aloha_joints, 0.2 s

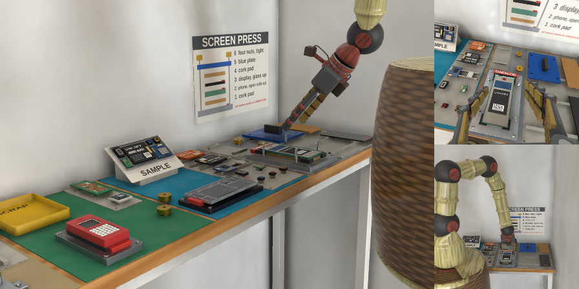R joints 41 11 66 89 123 31 9, 519 -261 104, 64 2 -77, 15 -98 10, 88. Torso joints 416. Base. Camera -94 852 366, 60 -76 -25, -79 -61 -2
[0.712, 0.195, 1.161, 1.549, 2.146, 0.544, 0.155, 0.67, 0.416, 0.000, 0.000, 0.000]

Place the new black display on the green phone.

[0.790, 0.368, 0.913, 1.573, 1.649, 0.550, 0.347, 0.63, 0.416, 0.000, 0.000, 0.000]
